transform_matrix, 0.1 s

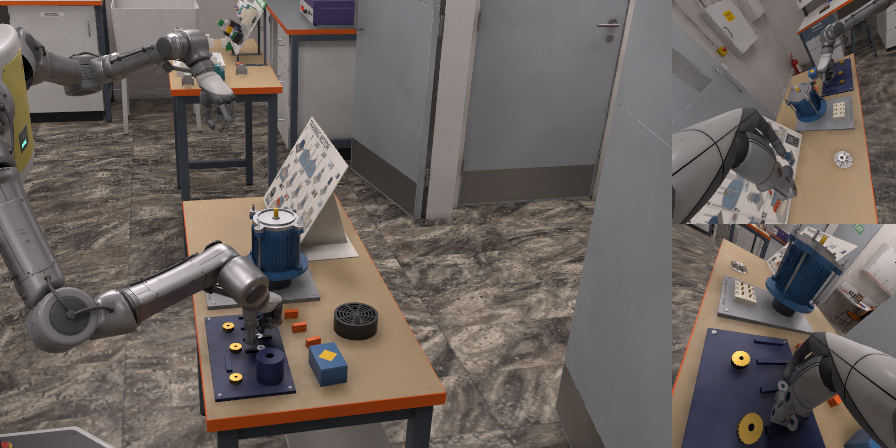R 583 -204 18, -5 6 -100, 57 82 2, 9, tips 17 33 122, 18 69 124, 7 47 80, -11 44 71. L 547 355 307, 1 0 -100, -62 78 0, 8, tips 17 -34 123, 18 -68 124, 7 -47 80, -11 -44 71. Base. Camera 413 -1610 963, 21 88 -43, 98 -22 4
right matrix: -0.817 0.574 -0.048 0.583 0.572 0.818 0.060 -0.204 0.074 0.021 -0.997 0.018; gripper: 0.009; thumb: 0.017 0.033 0.122; index: 0.018 0.069 0.124; middle: 0.007 0.047 0.080; ring: -0.011 0.044 0.071
left matrix: -0.784 -0.621 0.005 0.547 -0.621 0.784 0.003 0.355 -0.006 -0.001 -1.000 0.307; gripper: 0.008; thumb: 0.017 -0.034 0.123; index: 0.018 -0.068 0.124; middle: 0.007 -0.047 0.080; ring: -0.011 -0.044 0.071
base: 0.000 0.000 0.000

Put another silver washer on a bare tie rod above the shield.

right matrix: -0.817 0.575 -0.047 0.583 0.572 0.818 0.060 -0.203 0.073 0.022 -0.997 0.018; gripper: 0.003; thumb: 0.018 0.038 0.122; index: 0.018 0.063 0.124; middle: 0.007 0.047 0.079; ring: -0.011 0.044 0.070
left matrix: -0.784 -0.621 0.005 0.547 -0.621 0.784 0.002 0.355 -0.005 -0.002 -1.000 0.307; gripper: 0.007; thumb: 0.016 -0.034 0.123; index: 0.018 -0.068 0.123
